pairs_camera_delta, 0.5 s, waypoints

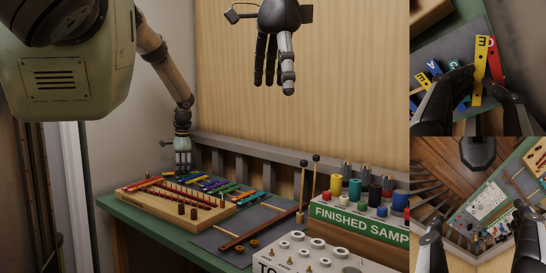R 133 -100 674, 2 97 23, -4 -23 97, 126, tips 0 -75 145, 23 74 147, 0 74 147, -23 74 147. L -100 138 1562, -4 97 22, -25 -22 94, 12, tips 0 16 145, 23 -14 147, 0 -14 147, -23 -14 147. Base. Camera 531, -3 -97 -24

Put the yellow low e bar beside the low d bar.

R: position x=+0 y=+0 z=+1 rotation rx=+0.0 ry=+0.0 rz=+0.0 | L: position x=+0 y=+1 z=+0 grip=-9 thumb thumb_x=+0 thumb_y=-8 thumb_z=+0 index index_x=+0 index_y=+2 index_z=+0 middle middle_x=+0 middle_y=+1 middle_z=+0 ring ring_x=+0 ring_y=+1 ring_z=+0 | base forward=+0 left=+0 turn_left=+0.0
